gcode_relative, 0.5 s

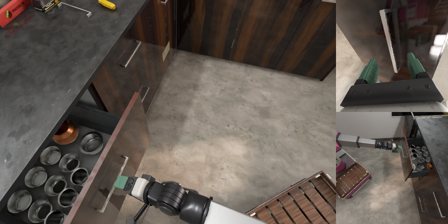R 690 660 249, 62 63 -47, 33 33 88, 70. Camera 484 576 950, 49 -20 -85, -43 -90 -4

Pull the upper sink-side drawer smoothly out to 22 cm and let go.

G91 G1 X-31.0 Y-31.0 Z22.7
